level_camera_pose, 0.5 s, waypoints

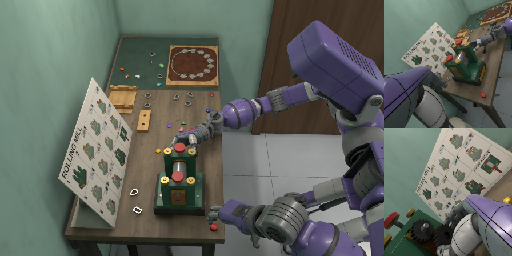R -42 1000 769, -11 -6 -99, -99 1 11, 34, tips 15 22 124, 25 71 125, 6 71 125, -10 42 56. L 104 823 409, 0 100 0, 75 0 -66, 96, tips 15 12 123, 21 -106 124, 4 -106 125, -13 -107 122. Base. Camera 1095, 0 74 67, 100 1 0
R490750442489494401401501511034t500500500i500500500m500500500r500500500 L526706352500600500575500434096t500500500i500500500m500500500r500500500 B500500500

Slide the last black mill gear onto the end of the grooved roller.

R489750439489494401401501511019t503529491i498485496m499485495r500499501
